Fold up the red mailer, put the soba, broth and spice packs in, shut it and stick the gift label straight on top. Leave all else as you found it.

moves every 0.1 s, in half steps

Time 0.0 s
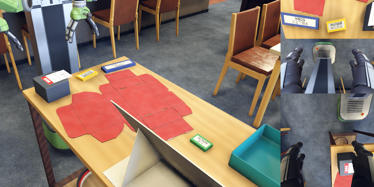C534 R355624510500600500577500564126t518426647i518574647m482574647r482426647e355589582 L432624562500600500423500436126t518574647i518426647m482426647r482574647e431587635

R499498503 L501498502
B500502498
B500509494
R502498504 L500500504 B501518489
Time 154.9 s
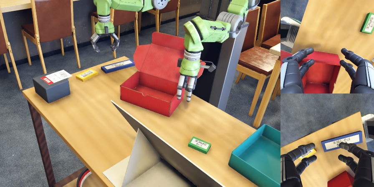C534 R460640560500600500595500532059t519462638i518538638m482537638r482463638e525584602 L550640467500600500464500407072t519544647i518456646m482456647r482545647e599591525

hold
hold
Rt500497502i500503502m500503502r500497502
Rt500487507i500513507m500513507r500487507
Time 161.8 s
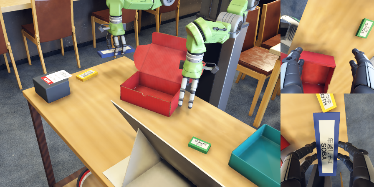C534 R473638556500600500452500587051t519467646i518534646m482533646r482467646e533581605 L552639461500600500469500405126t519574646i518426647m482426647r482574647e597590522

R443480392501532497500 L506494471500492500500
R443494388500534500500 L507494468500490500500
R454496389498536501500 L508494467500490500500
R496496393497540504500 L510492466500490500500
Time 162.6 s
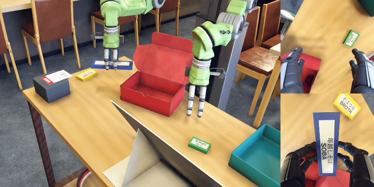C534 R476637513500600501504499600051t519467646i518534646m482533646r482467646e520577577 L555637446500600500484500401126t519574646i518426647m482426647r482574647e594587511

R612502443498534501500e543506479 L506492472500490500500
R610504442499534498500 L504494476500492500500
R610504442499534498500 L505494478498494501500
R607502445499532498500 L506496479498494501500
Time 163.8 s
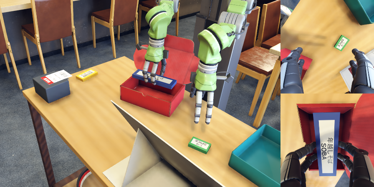C534 R519639490501600500547500588051t519467646i518534646m482533646r482467646e537578565 L557635436500600500494500400126t519574646i518426647m482426647r482574647e593584503

hold
R499512503500502500500
R496536502
R495556503500502500500
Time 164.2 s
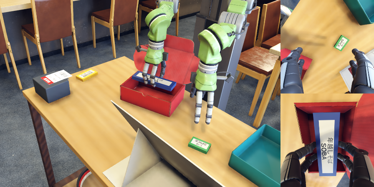C534 R519642490501600501548499588051t519467646i518534646m482533646r482467646e537579565 L557635436500600500494500400126t519574646i518426647m482426647r482574647e593584503

R497564504498502501500
R499564503
R502562504
R502550504
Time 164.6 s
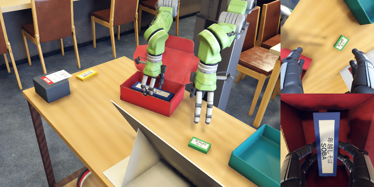C534 R518657490500600501549499587051t519467646i518534646m482533646r482467646e536583564 L557635436500600500494500400126t519574646i518426647m482426647r482574647e593584503

R502538504
R499522503
R499510503
hold
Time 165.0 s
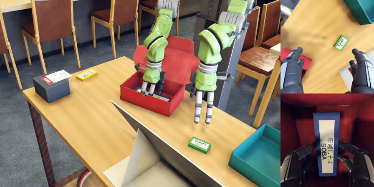C534 R518663490500600500549500587051t519467646i518534646m482533646r482467646e536584564 L557635436500600500494500400126t519574646i518426647m482426647r482574647e593584503

hold
Rt500509499i500487498m500487498r500513498
Rt500503499i500496499m500496499r500504499
Rt500499500i500501500m500501500r500499500
Rt500499500i500501500m500501500r500499500
Rt500498500i500502500m500502500r500498500
Rt500498500i500502500m500502500r500498500
Rt500495500i500505500m500505500r500495500
Ri500506500r500495500
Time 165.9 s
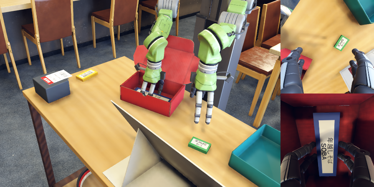C534 R518663490500600500549500587058t519463646i518537646m482537646r482463646e536584564 L557635436500600500494500400126t519574646i518426647m482426647r482574647e593584503

Rr500494500
Ri500504500
R502492504i500501501r500497501
R501462502i500500501
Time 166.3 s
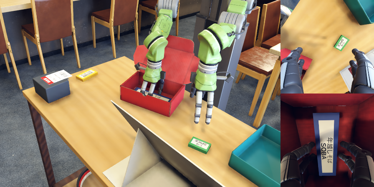C534 R519662490500600500549500587066t519460646i518542646m482540646r482457647e536584564 L557635436500600500494500400126t519574646i518426647m482426647r482574647e593584503

R499424503i500498500r500501500
R495396507r500502500
R484388512i500499500r500502500
R451412528502502499500
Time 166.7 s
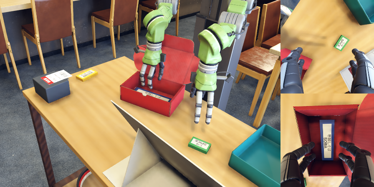C534 R517643491500600499549501587065t519460646i518540646m482540646r482459647e536581567 L557635436500600500494500400126t519574646i518426647m482426647r482574647e593583503

R417448549502506499500r500501500
R397478562503506501500
R388492566503506501500
R388498566502506499500e456490524 Le499502498
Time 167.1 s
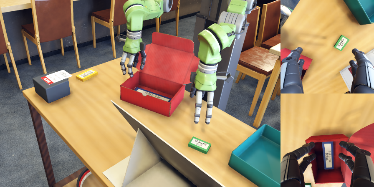C534 R494636504500600500553500585065t519460646i518541647m482540646r482459647e529580573 L556635436500600500494500400126t519574646i518426647m482426647r482574647e593583503

R387498564500506500500
R389500565501506502500
R392500566501506502500
R390498567501506502500
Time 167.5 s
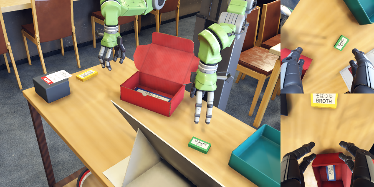C534 R470636517500600500556500583065t519460646i518541647m482540646r482459647e519578578 L557635436500600500494500400126t519574646i518426647m482426647r482574647e593584503

R391496569501506502500
R400498578500506500500
R410502584501506502500
R427520583501506502500
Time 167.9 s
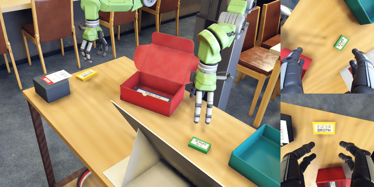C534 R449637534500600500560500580065t519460646i518541647m482540646r482459647e509576583 L556635436500600500494500400126t519574646i518426647m482426647r482574647e593584503

R444540572501506502500
R470554544
R490554516
R501534502
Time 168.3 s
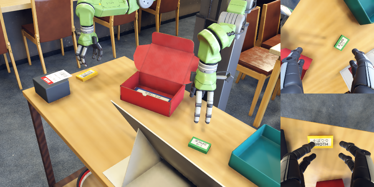C534 R443648541501600500562499579065t519460646i518541647m482540646r482459647e505579586 L556635436500600500494500400126t519574646i518426647m482426647r482574647e593584503

hold
hold
hold
hold
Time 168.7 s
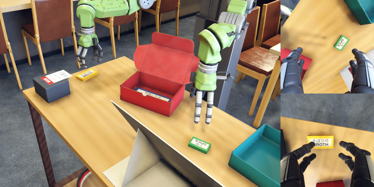C534 R443648541500600500562500579065t519460646i518541647m482540646r482459647e506580586 L557635436500600500494500400126t519574646i518426647m482426647r482574647e593584503

R501500502
R494500492
R479500475500502500500
R474498470
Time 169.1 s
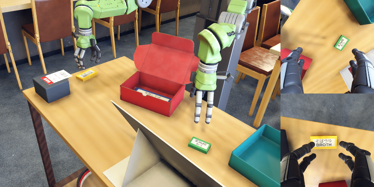C534 R440649538500600500562500578065t519460646i518541647m482540646r482459647e503578584 L557635436500600500494500400126t519574646i518426647m482426647r482574647e593584503

hold
R499498498
hold
hold
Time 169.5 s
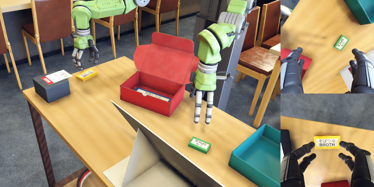C534 R439649536500600500562500578065t519460646i518541647m482540646r482459647e501576582 L556635436500600500494500400126t519574646i518426647m482426647r482574647e593584503

hold
hold
hold
R502498504
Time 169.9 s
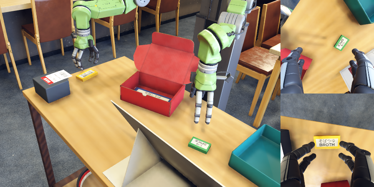C534 R439649536500600500562500578065t519460646i518541647m482540646r482459647e501576582 L556635436500600500494500400126t519574646i518426647m482426647r482574647e593584503

hold
hold
hold
R501522502t500497500i500502500m500503500r500498500
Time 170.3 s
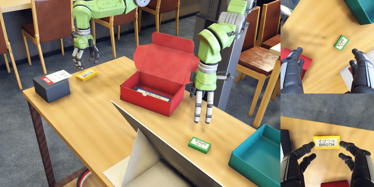C534 R439649537500600500562500578065t519460646i518541647m482540646r482459647e501576582 L557635436500600500494500400126t519574646i518426647m482426647r482574647e593584503

R501546502t500491500i500508500m500509500r500492500
R502556504t500486500i500513500m500514500r500487500
R501550502t500484500i500517500m500517500r500483500
R501540502t500486501i500518500m500517501r500482500
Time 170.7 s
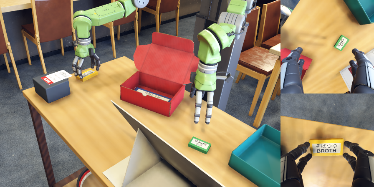C534 R439660537500600501562499578096t519444647i518556647m482556647r482444647e499578581 L556635436500600500494500400126t519574646i518426647m482426647r482574647e593584503

R504528503t500489500m500512500
R504516503t500492500
hold
Rt500499500
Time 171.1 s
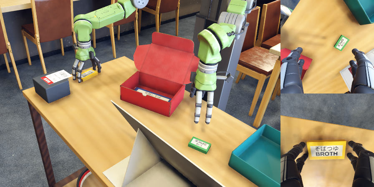C534 R439663537500600500562500578115t519433647i518565647m482565647r482435647e499578581 L557635436500600500494500400126t519574646i518426647m482426647r482574647e593584503

Rt500501500
Rt500506500i500498500m500497500r500502500
Rt500511500i500493500m500492500r500507500
Rt500512500i500489500m500488500r500511500
Ri500489500m500489500r500511500
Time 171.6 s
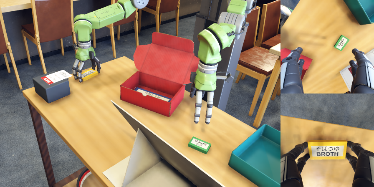C534 R439663537500600500562500578099t519444647i518559647m482558647r482441647e499578581 L556635436500600500494500400126t519574646i518426647m482426647r482574647e593584503

Rt500493500i500496500m500499500r500504500
Rt500497501i500497501m500495501r500503501
Rt500505501i500489501m500487501r500512501
Rt500513501i500479500m500478500r500521500
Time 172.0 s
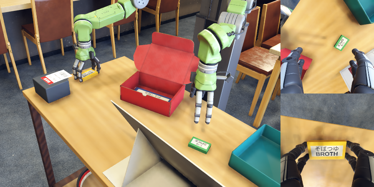C534 R439663537500600500562500578096t519443647i518555647m482555647r482443647e499578581 L557635436500600500494500400126t519574646i518426647m482426647r482574647e593584503

Rt500513501i500478500m500477500r500524500
hold
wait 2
R502474504
R502446504
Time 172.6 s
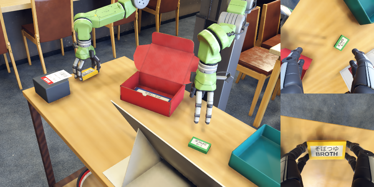C534 R439660537500600500562500578095t519443648i518554647m482554647r482443647e499578581 L556635436500600500494500400126t519574646i518426647m482426647r482574647e593584503

R501416502
R508402498500502500500
R531400485500514500500
R558414469501528497500
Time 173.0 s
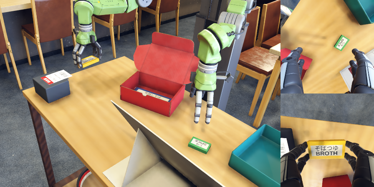C534 R443641534499600499568501574095t519443648i518554647m482554647r482443647e504577583 L556635436500600500494500400126t519574646i518426647m482426647r482574647e593584503

R584448452501542497500
R599480443501550497500e547506482 Le498502496
R606500439501554497500
R608502438500554500500
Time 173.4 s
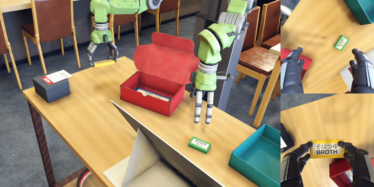C534 R464637522500600500590500544066t519453648i518535647m482554647r482444647e514579580 L557635436500600500494500400126t519574646i518426647m482426647r482574647e593584503

R609502440500552500500t500499500i500503501m500481501r500519501
R607500441499552498500t500496500i500508501m500485501r500515501
R605502442499554498500t500493500i500511501m500489501r500511501
R604502440499554498500t500492499i500511500m500492500r500508501
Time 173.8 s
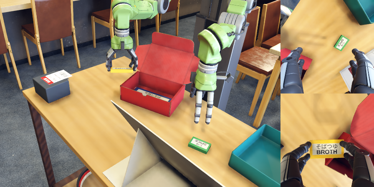C534 R484637511499600500599501511076t519450648i518541648m482555647r482444647e524583577 L557635436500600500494500400126t519574646i518426647m482426647r482574647e593584503

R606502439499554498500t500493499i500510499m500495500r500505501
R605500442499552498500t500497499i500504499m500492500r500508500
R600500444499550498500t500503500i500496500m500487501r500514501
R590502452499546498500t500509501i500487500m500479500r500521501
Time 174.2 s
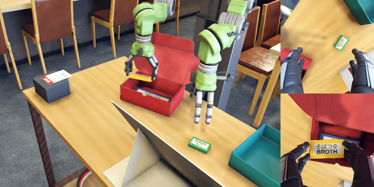C534 R509638496499600501595501468085t519446648i518547648m482555647r482444647e532583570 L557635436500600500494500400126t519574646i518426647m482426647r482574647e593584503

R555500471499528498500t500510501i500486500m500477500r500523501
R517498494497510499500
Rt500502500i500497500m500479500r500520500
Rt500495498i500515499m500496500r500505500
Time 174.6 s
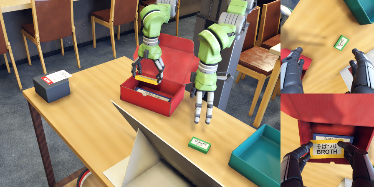C534 R513638493500600500592500460066t519454648i518536648m482555647r482444647e535583568 L557635436500600500494500400126t519574646i518426647m482426647r482574647e593584503

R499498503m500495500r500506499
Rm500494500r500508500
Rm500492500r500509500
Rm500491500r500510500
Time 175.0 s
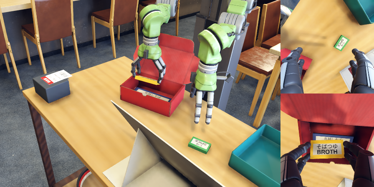C534 R513639493500600500592500460086t519449647i518551647m482556646r482444646e535583568 L557635436500600500494500400126t519574646i518426647m482426647r482574647e593584503

Rm500490500
Rm500489500r500511500
Rm500488500r500512500
R512504501500504500500m500487501r500513501
R523512498500510500500m500486501r500514501
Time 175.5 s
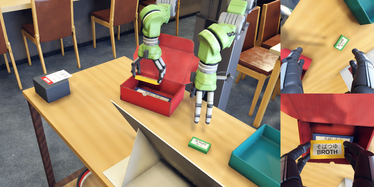C534 R514639493500600500591500459086t519449646i518551647m482556646r482445646e535584568 L557635436500600500494500400126t519574646i518426647m482426647r482574647e593584503

R531522496500512500500m500485501
R531528496500512500500r500515501
R521536498498508501500m500484501r500516501
R512540501498504501500m500483501r500517501
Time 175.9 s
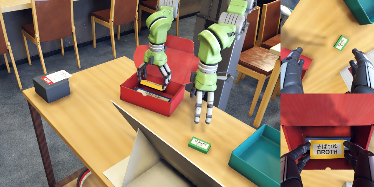C534 R520645492500600500588501452086t519449646i518551647m482556646r482445646e537586567 L557635436500600500494500400126t519574646i518426647m482426647r482574647e593584503

R505540502m500482501r500518501
R501534502m500481501r500519501
R499522503m500480501r500520501
hold
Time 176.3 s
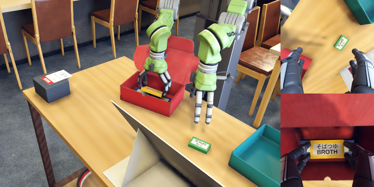C534 R520653492500600500587501452086t519449646i518551647m482556646r482445646e538587567 L557635436500600500494500400126t519574646i518426647m482426647r482574647e593584503

Rm500478500r500521500
R502498504r500522500
Rt500495500i500505500m500477500
Ri500506500m500486501r500514501
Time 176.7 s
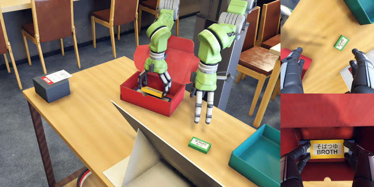C534 R520653492500600500587500452088t519448647i518552647m482555646r482445646e538588567 L557635436500600500494500400126t519574646i518426647m482426647r482574647e593584503

Ri500506500
Rt500496500i500505500
Ri500504500
Rt500497501i500504500
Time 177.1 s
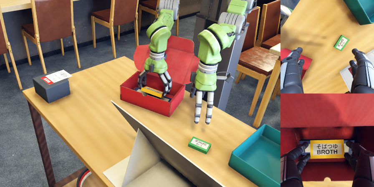C534 R520653492500600500587500452101t519442647i518559647m482556646r482444646e538588567 L557635436500600500494500400126t519574646i518426647m482426647r482574647e593584503

Rt500497500i500504500m500490501r500510501
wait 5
R499498503
hold
hold
R497504499
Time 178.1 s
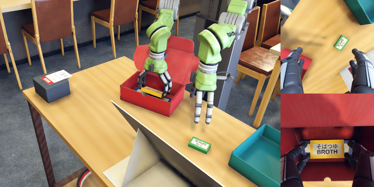C534 R520653492500600500587500452107t519439647i518562647m482556646r482444646e538588567 L557635436500600500494500400126t519574646i518426647m482426647r482574647e593584503

R496512495
R493516495
R495516494
R496510497
